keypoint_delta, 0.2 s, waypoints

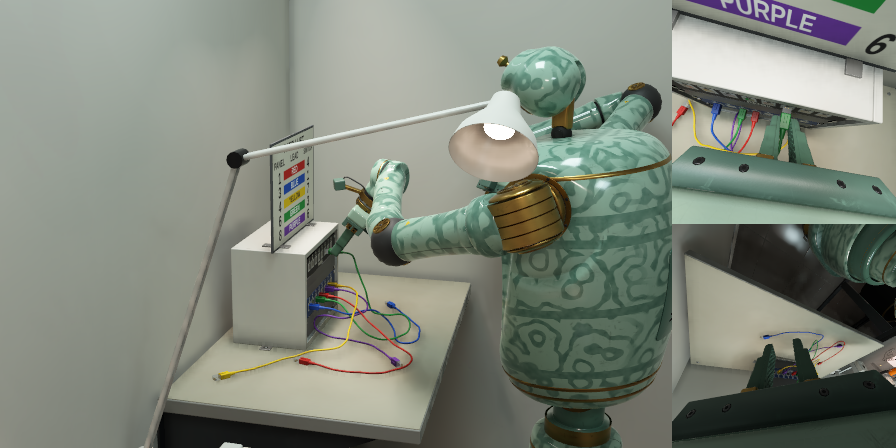R 358 501 2017, -41 89 -21, 46 0 -89, 26. L 6 534 1893, -55 82 15, 25 0 97, 13. Base. Camera 1534, 0 24 97, 100 0 0

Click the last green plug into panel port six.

R499500500 L496501501496499488502499512 B500500500
